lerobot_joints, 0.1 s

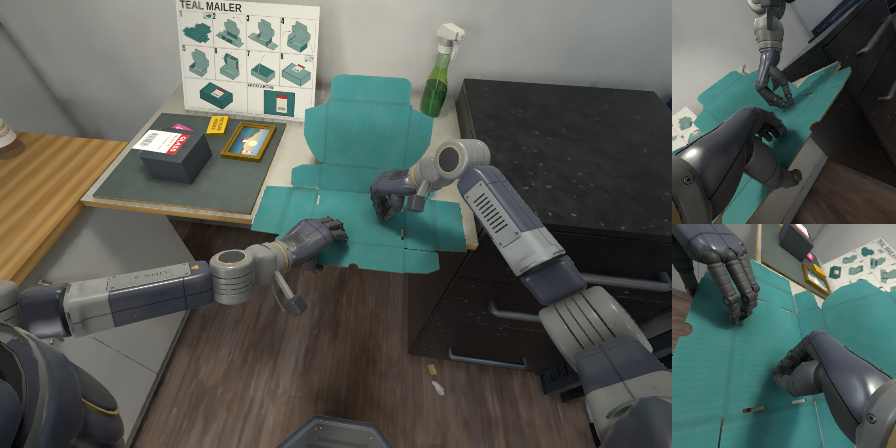R joints 19 54 -56 66 63 -69 -34, 580 -34 918, 0 0 -100, 46 89 0, 0, tips 16 38 125, 21 49 125, 4 50 125, -12 51 122, -28 53 109. L joints 64 61 -121 107 -12 -20 71, 471 74 901, 38 -29 -88, -70 53 -47, 63, tips 16 -7 124, 21 -85 125, 4 -85 125, -13 -86 122, -28 -88 109. Torso joints 620. Base. Head 8 52. Camera 102 10 1475, 61 9 -79, 14 -99 0
{"right_j1.pos": 19.1, "right_j2.pos": 54.4, "right_j3.pos": -55.9, "right_j4.pos": 65.6, "right_j5.pos": 63.2, "right_j6.pos": -68.8, "right_j7.pos": -34.1, "right_grip.pos": 0, "right_thumb_x.pos": 16.0, "right_thumb_y.pos": 37.9, "right_thumb_z.pos": 124.9, "right_index_x.pos": 20.8, "right_index_y.pos": 48.9, "right_index_z.pos": 125.1, "right_middle_x.pos": 4.2, "right_middle_y.pos": 49.6, "right_middle_z.pos": 125.0, "right_ring_x.pos": -12.3, "right_ring_y.pos": 51.3, "right_ring_z.pos": 122.1, "right_little_x.pos": -27.8, "right_little_y.pos": 52.8, "right_little_z.pos": 109.2, "left_j1.pos": 64.4, "left_j2.pos": 60.9, "left_j3.pos": -121.4, "left_j4.pos": 107.3, "left_j5.pos": -12.2, "left_j6.pos": -20.2, "left_j7.pos": 70.7, "left_grip.pos": 66, "left_thumb_x.pos": 15.6, "left_thumb_y.pos": -7.2, "left_thumb_z.pos": 124.1, "left_index_x.pos": 20.6, "left_index_y.pos": -84.8, "left_index_z.pos": 125.1, "left_middle_x.pos": 3.6, "left_middle_y.pos": -85.4, "left_middle_z.pos": 125.2, "left_ring_x.pos": -12.7, "left_ring_y.pos": -85.7, "left_ring_z.pos": 121.7, "left_little_x.pos": -28.0, "left_little_y.pos": -87.6, "left_little_z.pos": 109.4, "t1.pos": 620.4, "forward.pos": 0.0, "left.pos": 0.0, "turn_left.pos": 0.0, "pan.pos": 8.0, "tilt.pos": 51.9}

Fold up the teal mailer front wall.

{"right_j1.pos": 18.9, "right_j2.pos": 53.2, "right_j3.pos": -56.3, "right_j4.pos": 64.3, "right_j5.pos": 63.1, "right_j6.pos": -67.2, "right_j7.pos": -35.3, "right_grip.pos": 0, "right_thumb_x.pos": 19.0, "right_thumb_y.pos": 71.4, "right_thumb_z.pos": 108.4, "right_index_x.pos": 19.1, "right_index_y.pos": 33.6, "right_index_z.pos": 117.4, "right_middle_x.pos": 5.2, "right_middle_y.pos": 42.2, "right_middle_z.pos": 120.3, "right_ring_x.pos": -12.3, "right_ring_y.pos": 51.2, "right_ring_z.pos": 122.1, "right_little_x.pos": -27.7, "right_little_y.pos": 53.0, "right_little_z.pos": 109.2, "left_j1.pos": 63.9, "left_j2.pos": 61.2, "left_j3.pos": -121.0, "left_j4.pos": 106.7, "left_j5.pos": -11.8, "left_j6.pos": -19.8, "left_j7.pos": 70.9, "left_grip.pos": 63, "left_thumb_x.pos": 15.2, "left_thumb_y.pos": -9.6, "left_thumb_z.pos": 125.1, "left_index_x.pos": 21.0, "left_index_y.pos": -85.4, "left_index_z.pos": 125.5, "left_middle_x.pos": 3.7, "left_middle_y.pos": -85.5, "left_middle_z.pos": 125.9, "left_ring_x.pos": -12.8, "left_ring_y.pos": -85.8, "left_ring_z.pos": 121.6, "left_little_x.pos": -27.9, "left_little_y.pos": -87.6, "left_little_z.pos": 109.4, "t1.pos": 619.4, "forward.pos": 0.0, "left.pos": 0.0, "turn_left.pos": 0.0, "pan.pos": 7.9, "tilt.pos": 51.9}
